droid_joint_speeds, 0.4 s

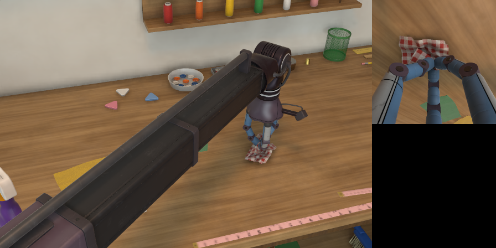R joints 6 231 231 0 -90 -160, 947 -98 852, 0 0 -100, -90 44 0, 1, tips 0 -7 146, 7 4 146, -8 4 146. Torso joints 618. Camera 84 -362 1580, 69 39 -60, 49 -87 0

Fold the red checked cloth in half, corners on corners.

[0.00, 0.000, 0.000, 0.00, 0.00, 0.00, 0.72, 0.000, 0.000, 0.000, 0.000, 0.000, 0.000, 0.000, 0.000, 0.000, -0.024]
